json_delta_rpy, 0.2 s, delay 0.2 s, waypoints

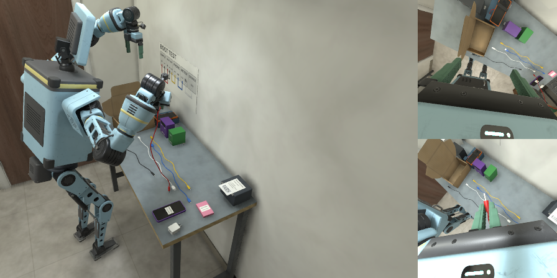R 231 -517 1296, 48 42 -77, 61 -79 -6, 9. L 428 -48 1368, 0 0 -100, 0 -100 0, 110. Base. Camera -460 -1399 1907, 63 53 -57, 68 -73 7

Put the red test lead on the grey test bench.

{"right": {"position": {"x": 7.7, "y": 42.8, "z": -30.2}, "rotation": {"roll": -1.2, "pitch": 5.0, "yaw": 6.7}, "grip": 0.00}, "left": {"position": {"x": 0.5, "y": 0.6, "z": -0.6}, "rotation": {"roll": 0.0, "pitch": 0.1, "yaw": 0.0}}, "base": {"forward": -0.1, "left": 0.1, "turn_left": 0.0}}
